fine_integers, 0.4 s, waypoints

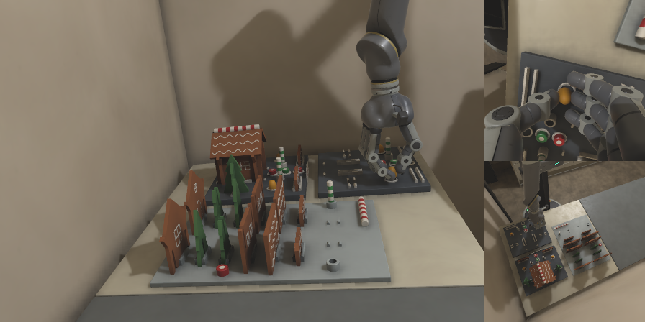R 401 -205 51, -4 0 -100, 100 7 -4, 14, tips 0 -19 175, 30 12 176, 0 19 178, -30 13 177. Base. Camera 650 856 446, 9 -95 -30, -99 -5 -13
40095,-20490,5053,-21266,-22721,455,1396,0,-1865,17506,3034,1221,17650,0,1861,17811,-3034,1267,17661,0,0,0

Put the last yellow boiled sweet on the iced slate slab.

40409,-20519,4916,-20920,-22370,1171,19,0,-1415,17327,3034,1186,17635,0,1100,17539,-3034,1270,17656,-13,0,6
